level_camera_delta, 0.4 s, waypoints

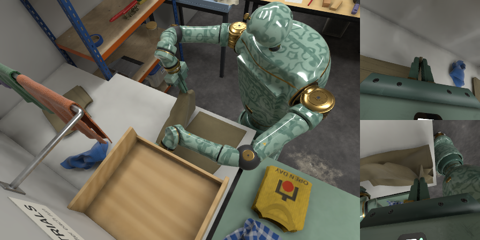R -72 742 621, 26 96 -15, 53 -1 85, 3. L -243 861 277, -62 57 -54, -77 -34 54, 8. Base. Camera 999, -11 85 52, 99 12 0

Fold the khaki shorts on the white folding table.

R538527478504500506499 L511507493507501504499 B500500500
